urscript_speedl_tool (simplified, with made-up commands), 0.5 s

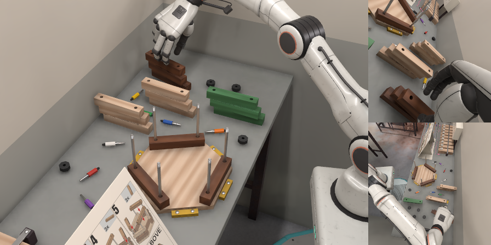R -45 852 1345, -21 96 18, -66 0 -75, 44, tips 21 34 177, 34 99 178, 9 99 178, -14 57 93, -31 55 84. Base. Camera 969, 0 65 76, 100 0 0

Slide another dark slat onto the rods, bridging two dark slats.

speedl(in_tool([0.010, -0.001, 0.038, 0.00, 0.00, 0.00]), a=5)
rq_move(188)
set_thumb([0.000, 0.012, 0.000])
set_index([0.000, -0.010, 0.000])
set_middle([0.000, -0.010, 0.000])
set_ring([0.000, 0.000, 0.000])
set_little([0.000, 0.000, 0.000])
set_base([0.000, 0.000, 0.000])
